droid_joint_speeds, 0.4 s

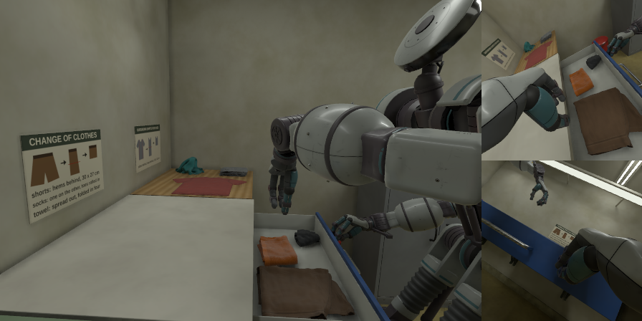R joints -36 0 24 119 138 -46 -125, 247 -299 755, 76 24 -61, 58 18 79, 0, tips 19 51 152, 31 65 155, 6 64 154. L joints 98 59 -79 126 -87 58 165, 544 104 1034, 0 0 -100, -20 98 0, 35, tips 22 -30 153, 30 -85 155, 6 -85 155. Torso joints 488. Base. Camera 626 878 1291, 6 -99 -16, -100 -6 2

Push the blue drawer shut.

[0.02, 0.01, -0.01, 0.00, -0.02, 0.02, 0.02, 1.00, 0.007, 0.053, -0.025, -0.002, -0.038, -0.017, 0.001, -0.018, -0.011, 0.00, 0.00, 0.00, 0.00, 0.00, 0.00, 0.00, 0.71, 0.000, 0.000, 0.000, 0.000, 0.000, 0.000, 0.000, 0.000, 0.000, 0.000, 0.000, 0.000, 0.000]
